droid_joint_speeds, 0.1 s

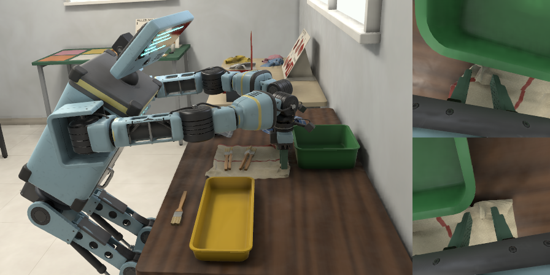R joints 130 2 -95 41 97 -90 35, 678 -67 29, 0 1 -100, 6 -100 -1, 34. L joints 131 10 -96 50 97 -90 42, 672 103 29, 0 1 -100, 2 -100 -1, 34. Torso joints 272. Base. Camera 609 -1431 645, -13 93 -35, 99 11 -6

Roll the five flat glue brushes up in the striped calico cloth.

[0.15, -0.04, 0.10, -0.10, 0.01, -0.19, -0.05, 0.69, 0.06, -0.01, 0.05, -0.03, 0.01, -0.09, -0.02, 0.69, 0.000, 0.000, 0.000, 0.00]
